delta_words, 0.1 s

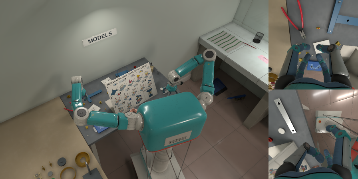R 316 1384 1116, 0 100 0, -43 0 -90, 20, tips 0 23 82, 52 0 124, 0 56 123, -52 0 123. L -385 1341 1020, 0 100 -1, 5 1 100, 26, tips 0 20 123, 20 0 123, 0 -20 123, -20 0 123. Base. Camera 1474, 1 77 64, 100 -2 0

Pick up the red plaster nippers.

R right 0 tipaway 0 open 1t500500501i500500500m500500500r500500500 L left 38 down 27 away 4 cw 3 open 1t500500500i500500500m500500500r500500500 B500500500
